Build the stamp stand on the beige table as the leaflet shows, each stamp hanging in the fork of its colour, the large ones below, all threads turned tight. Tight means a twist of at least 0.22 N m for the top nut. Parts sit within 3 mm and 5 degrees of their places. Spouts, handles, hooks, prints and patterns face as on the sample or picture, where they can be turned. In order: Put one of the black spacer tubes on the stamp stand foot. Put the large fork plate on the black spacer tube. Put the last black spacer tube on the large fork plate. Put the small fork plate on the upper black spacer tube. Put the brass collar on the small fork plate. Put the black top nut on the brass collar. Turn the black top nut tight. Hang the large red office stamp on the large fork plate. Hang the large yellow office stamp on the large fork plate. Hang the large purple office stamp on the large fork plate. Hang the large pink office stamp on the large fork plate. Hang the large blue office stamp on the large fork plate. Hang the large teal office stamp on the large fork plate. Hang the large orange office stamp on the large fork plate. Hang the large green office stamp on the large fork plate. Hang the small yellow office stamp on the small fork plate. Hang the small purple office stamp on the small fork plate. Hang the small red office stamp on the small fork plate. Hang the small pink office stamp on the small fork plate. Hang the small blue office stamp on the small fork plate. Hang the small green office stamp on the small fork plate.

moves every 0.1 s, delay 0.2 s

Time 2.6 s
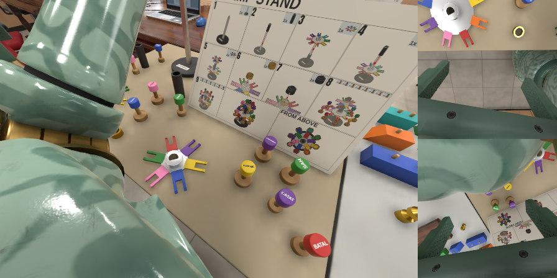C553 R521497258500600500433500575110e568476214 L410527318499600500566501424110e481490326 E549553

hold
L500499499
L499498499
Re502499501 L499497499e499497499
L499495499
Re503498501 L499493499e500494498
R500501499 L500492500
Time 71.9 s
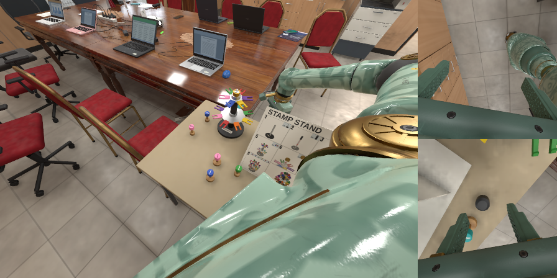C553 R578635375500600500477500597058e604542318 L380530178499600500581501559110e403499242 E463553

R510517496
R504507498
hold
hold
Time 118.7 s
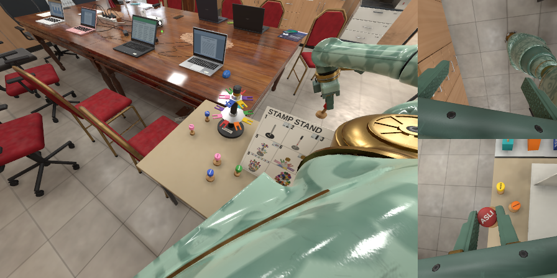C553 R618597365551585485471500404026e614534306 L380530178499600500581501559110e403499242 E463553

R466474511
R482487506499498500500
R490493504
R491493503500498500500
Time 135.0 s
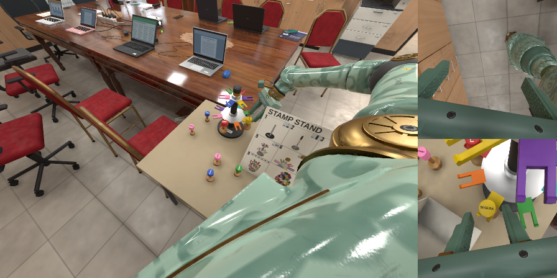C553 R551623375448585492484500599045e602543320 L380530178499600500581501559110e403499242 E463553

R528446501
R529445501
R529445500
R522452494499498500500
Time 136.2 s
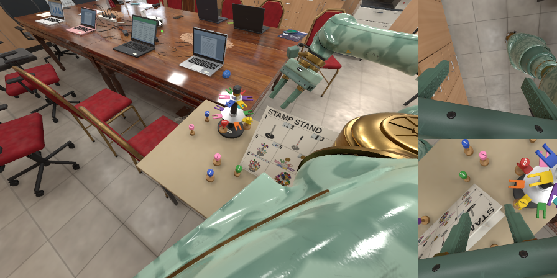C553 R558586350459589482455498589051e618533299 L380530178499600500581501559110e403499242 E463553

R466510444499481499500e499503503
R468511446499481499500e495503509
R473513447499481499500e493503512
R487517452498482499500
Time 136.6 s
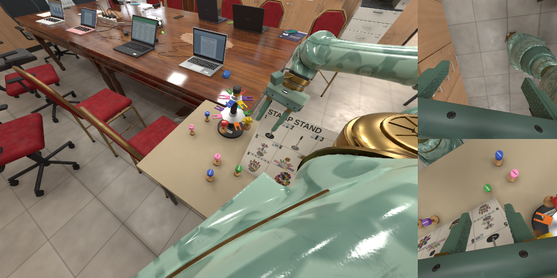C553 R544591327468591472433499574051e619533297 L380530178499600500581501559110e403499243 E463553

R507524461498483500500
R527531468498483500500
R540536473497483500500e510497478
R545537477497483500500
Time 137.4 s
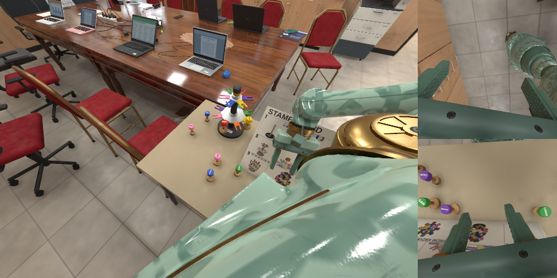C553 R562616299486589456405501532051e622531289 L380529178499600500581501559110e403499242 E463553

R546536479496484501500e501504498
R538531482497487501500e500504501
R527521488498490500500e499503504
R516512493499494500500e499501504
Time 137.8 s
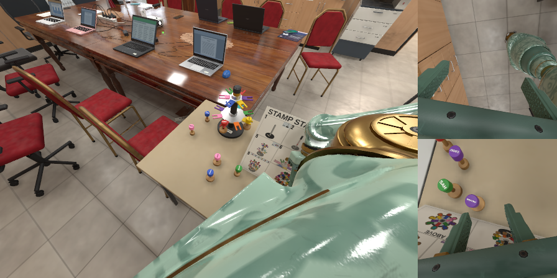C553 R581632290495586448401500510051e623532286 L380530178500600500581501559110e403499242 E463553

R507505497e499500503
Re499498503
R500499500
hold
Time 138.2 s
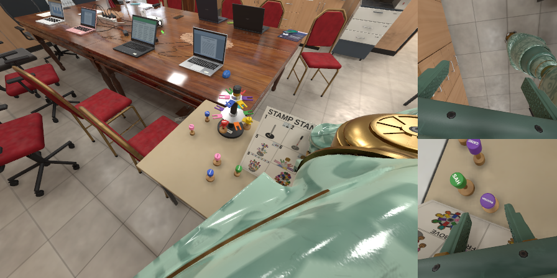C553 R587636288498585447400500503051e622533287 L380530178499600500581501559110e403499242 E463553

hold
R500506496
R499513491e495501514
R499520486e491502524
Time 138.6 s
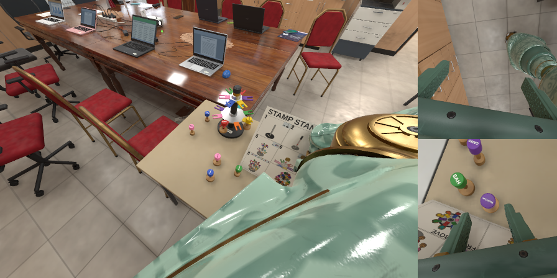C553 R587636287498585447400500503051e622532288 L380530178499600500581501559110e403499242 E463553

R500523484e488504529
R500518488e491505521
R500511492e494503513
Re498502504
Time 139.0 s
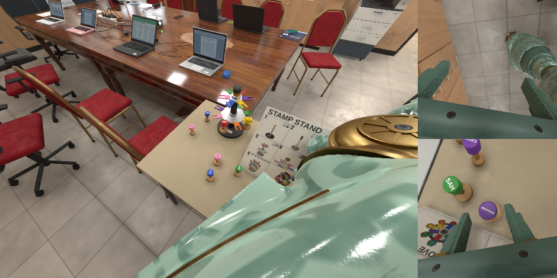C553 R587645281499585447400500503051e619533297 L380530178499600500581501559110e403499242 E463553

hold
hold
R500500500500500500465
R500500500
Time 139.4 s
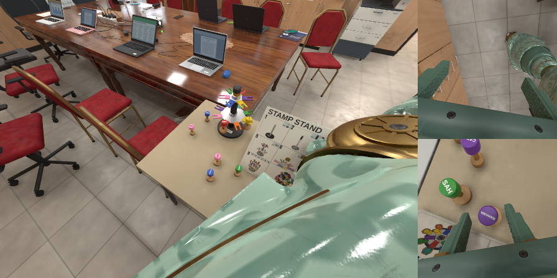C553 R587647280498585447400500503051e618535300 L380530178499600500581501559110e403499242 E463553

hold
Re498500503
hold
hold
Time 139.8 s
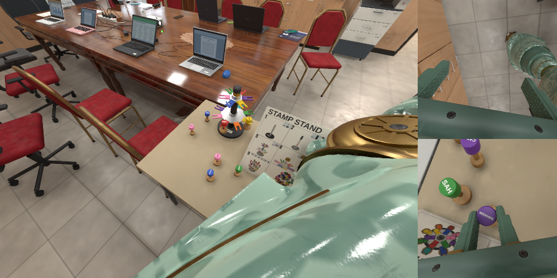C553 R587647280498585447400500503026e618535300 L380530178499600500581501559110e403499242 E463553

hold
R500496500
R500490500e502492495
R500480499e504483490
R500472499e506479483
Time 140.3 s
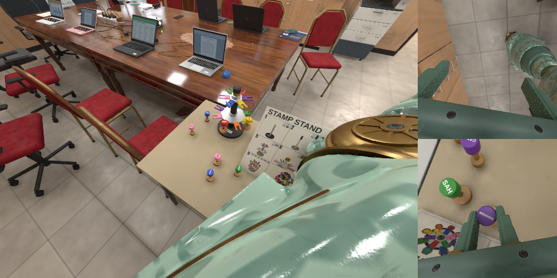C553 R587647280498585447400500503026e617534300 L380530178499600500581501559110e403499242 E463553

R500474499e506482482
R500482499
R500491500
hold
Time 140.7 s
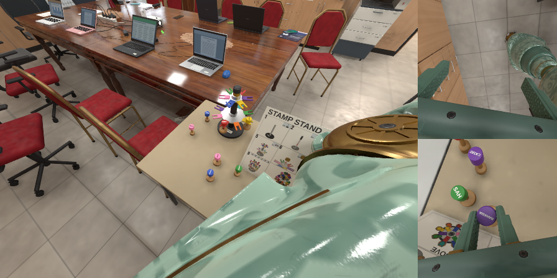C553 R587637280498585447400500503026e620527294 L380530178499600500581501559110e403499243 E463553

hold
hold
hold
B502501499
B507503498
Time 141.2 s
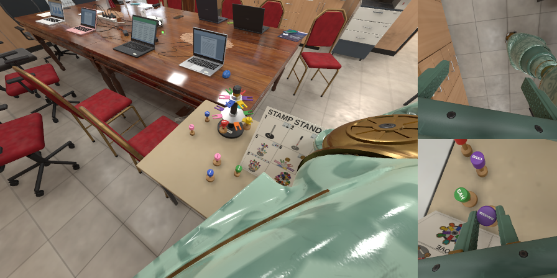C553 R587635280498585447400500503026e620525292 L380530178499600500581501559110e403499243 E463553

R499499500 B512504498
B517506497
B521508495
B525509494
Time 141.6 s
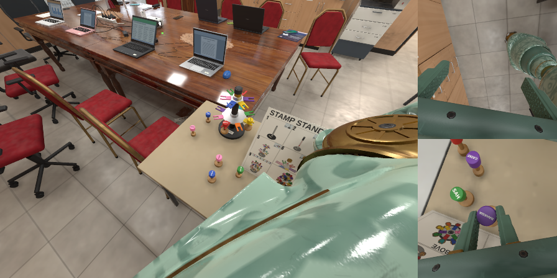C553 R587635280498585447400500503026e620525292 L380530178499600500581501559110e404499242 E463553

B528510494
B531511494
B533512493
B535513492
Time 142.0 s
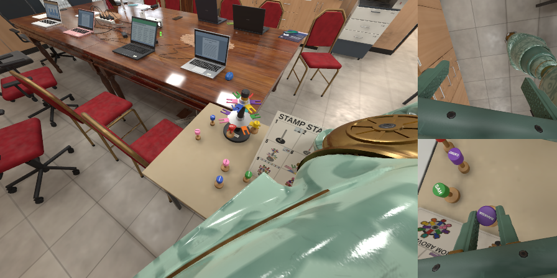C553 R587635280498585447400500503026e621525292 L380530178499600500581501559110e404499241 E463553

B536513492
B536513492
B535512493
B533512493
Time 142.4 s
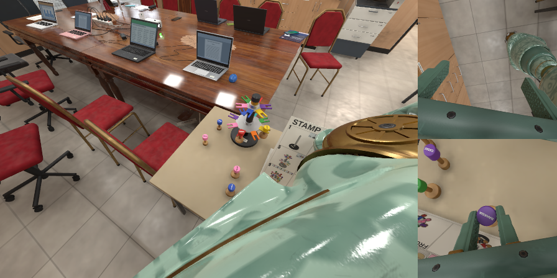C553 R587635280498585447400500503026e621525292 L380530178499600500581501559110e405499241 E463553

B531511493
B528510494
B525509495
B521508496
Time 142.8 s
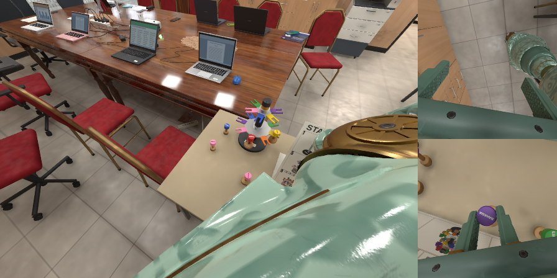C553 R587635280498585447400500503026e621525292 L380530178500600500581501559110e404499241 E463553

B516506496
B512504497
B507503498
hold
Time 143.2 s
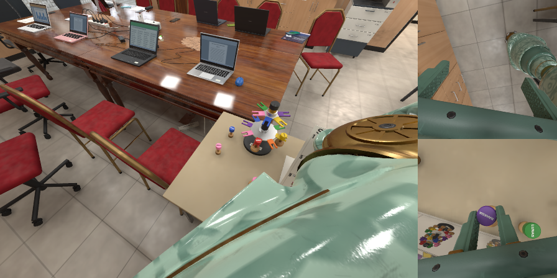C553 R587635280498585447400500503026e621525292 L380530178500600500581501559110e404499242 E463553

hold
hold
hold
hold
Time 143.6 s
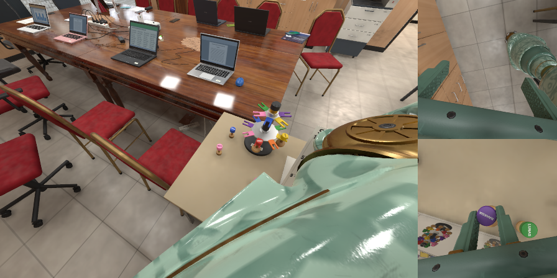C553 R587635280498585447400500503026e620525292 L380530178499600500581501559110e403499243 E463553

hold
hold
R497493499
R492484499
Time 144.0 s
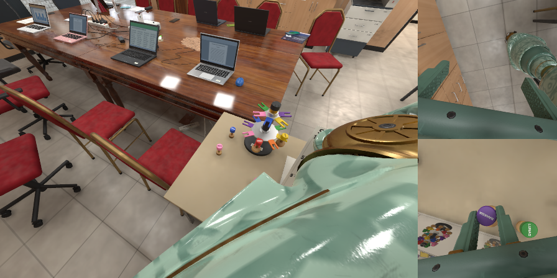C553 R587635280498585447400500503026e620525292 L380530178499600500581501559110e403499242 E463553

R484472499
R476465502500498500500
R471470512500494500500e498499503
R468482525499491500500e495514521
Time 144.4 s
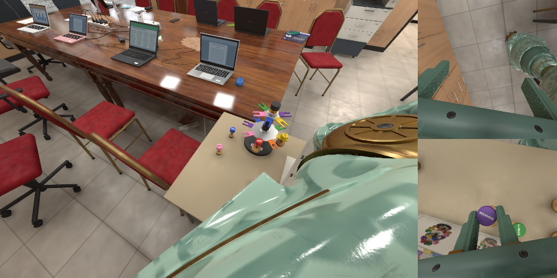C553 R582626280499585447400500503026e620521290 L380530178499600500581501559110e403499242 E463553

R465492537499489500500e489527537
R463498543500487500500
R463500545500486500500
R463500545500486501500
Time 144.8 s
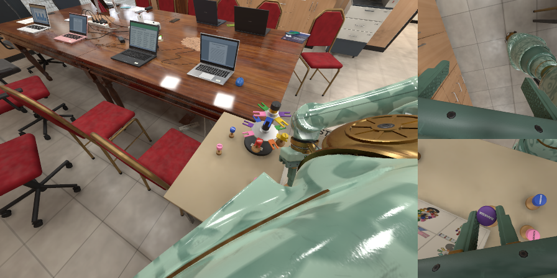C553 R568619292506585447401501489026e618525297 L380530178499600500581501559110e403499242 E463553

R463500544500487501500
R463500545501486500500
R463501545501486500500
R463500545501486500500e457522533
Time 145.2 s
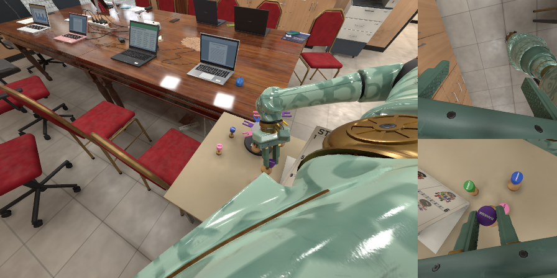C553 R552619311516584449405500469026e607540315 L380530178499600500581501559110e403499242 E463553

R463500546501486500500e453517531
R464500546501486500500
R465501545500486500500
R466501545501486500500
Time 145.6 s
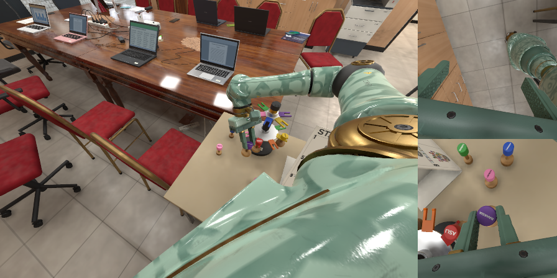C553 R536619331526585454413500450026e589550329 L380530178499600500581501559110e403499242 E463553

R472502546501486500500
R483504545501486500500
R504509544501485500500
R523513544502485500500
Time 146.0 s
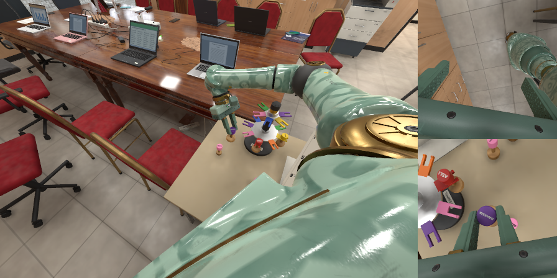C553 R523620350535584459425499434026e568555338 L380530178499600500581501559110e403499242 E463553

R535515542501486500500
R537515539501486499500
R530512530501489499500
R520508519501493499500e500510496
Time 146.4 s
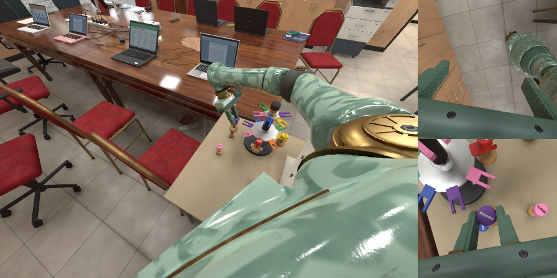C553 R532625368542585467440499420026e560559338 L380530178499600500581501559110e403499242 E463553

R511504509
R506501503501499500500
hold
hold
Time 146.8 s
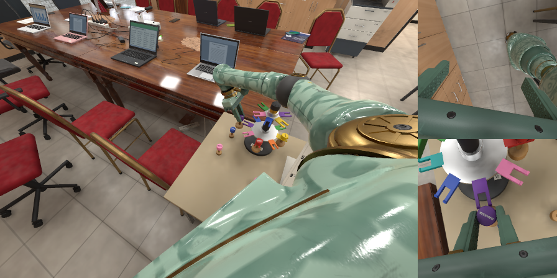C553 R538628375545585472447499415026e560563337 L380530178499600500581501559110e403499242 E463553

hold
hold
R506499498
R511499497
R514500494
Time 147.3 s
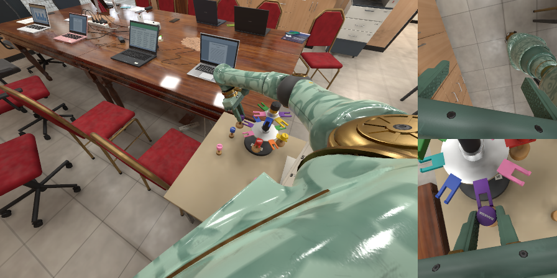C553 R539628375545585472448500415026e560562337 L380530178499600500581501559110e403499242 E463553

R515501492
R512502492
R508503495
R505504497
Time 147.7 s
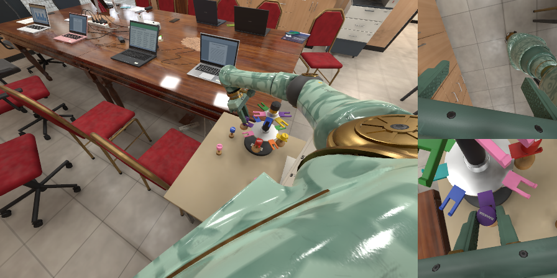C553 R545628372545585472448500415026e567562336 L380530178499600500581501559110e403499242 E463553

R501505499
hold
hold
hold
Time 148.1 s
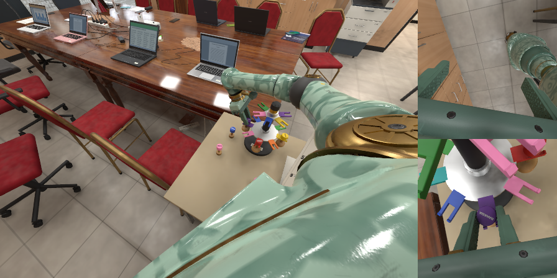C553 R546630371545585472447500415026e569562335 L380530178499600500581501559110e403499242 E463553

hold
hold
R501500499500500500514
hold
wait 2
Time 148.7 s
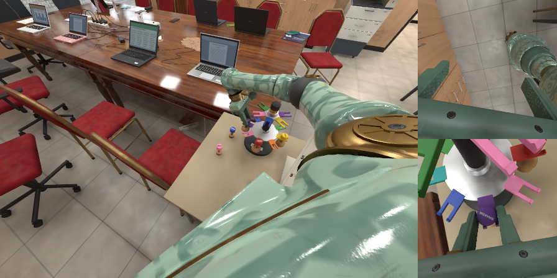C553 R546630371545585472447500415040e569562335 L380530178499600500581501559110e403499242 E463553

R499497501
R497494502
R492488501
R487481499
R482478489
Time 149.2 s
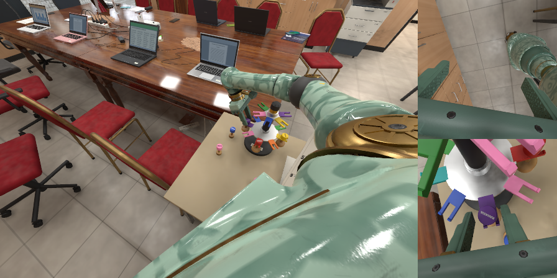C553 R546629372545585472447500415040e568562335 L380530178499600500581501559110e403499242 E463553

R477480473
R480488459500503500504
R487498449500507500500
R496508443499511500503
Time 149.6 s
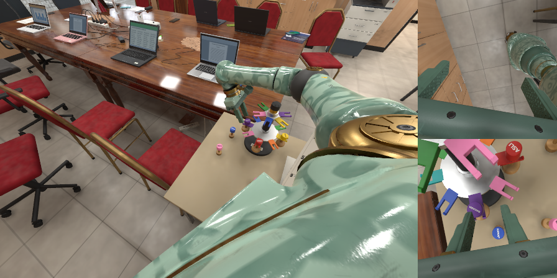C553 R538621367545585473448500415040e569557337 L380530178499600500581501559110e403499242 E463553

R503517439499514501500
R508521438499516501503
R509522438499517500500
R511522440499517500500
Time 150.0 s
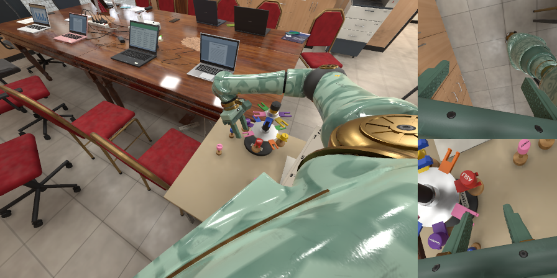C553 R536624344541585467437501423047e577556334 L380530178500600500581501559110e403499242 E463553

R514521443500515501500
R516517452499512501500
R515512466499509500500
R511507481499505500500
